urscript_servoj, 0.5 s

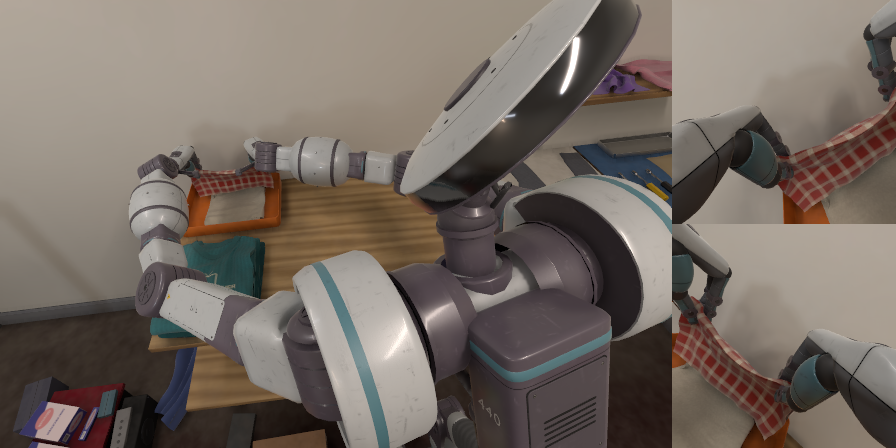R joints 98 0 -76 59 8 -59 71, 1000 198 928, 45 1 -89, 89 4 45, 0, tips 22 45 154, 30 63 155, 6 62 154. L joints 85 36 -37 53 72 -37 -25, 1054 415 929, 43 -12 -90, -86 26 -44, 0, tips 22 -45 154, 30 -63 155, 5 -57 153. Torso joints 433. Base. Camera -118 256 1660, 68 -21 -71, -35 -93 -6
servoj([1.7111, 0.0067, -1.3348, 1.0374, 0.1482, -1.0315, 1.2306]) # right
rq_move(255) # right
set_thumb([0.022, 0.045, 0.154]) # right
set_index([0.030, 0.063, 0.155]) # right
set_middle([0.006, 0.062, 0.154]) # right
servoj([1.4876, 0.6327, -0.6456, 0.9223, 1.2570, -0.6416, -0.4347]) # left
rq_move(255) # left
set_thumb([0.022, -0.045, 0.154]) # left
set_index([0.030, -0.063, 0.155]) # left
set_middle([0.005, -0.057, 0.153]) # left
set_torso([0.433])
set_base([0.000, 0.000, 0.0000])

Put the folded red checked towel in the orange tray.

servoj([1.6689, 0.0272, -1.3561, 1.1404, 0.1449, -1.1131, 1.2610]) # right
set_thumb([0.026, 0.086, 0.134]) # right
set_index([0.028, 0.035, 0.141]) # right
set_middle([0.007, 0.050, 0.147]) # right
servoj([1.3929, 0.7113, -0.6439, 1.0618, 1.2205, -0.6583, -0.3353]) # left
set_thumb([0.027, -0.086, 0.134]) # left
set_index([0.027, -0.036, 0.141]) # left
set_middle([0.007, -0.048, 0.148]) # left
set_torso([0.434])
set_base([0.000, 0.000, -0.0001])
